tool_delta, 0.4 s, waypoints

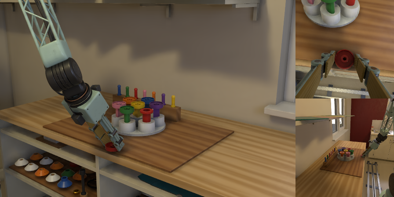R -134 503 1215, 35 82 44, 78 0 -63, 59. Base. Camera 1423, 0 27 96, 100 0 0

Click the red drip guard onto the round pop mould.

R504500494500500500490 B500500500
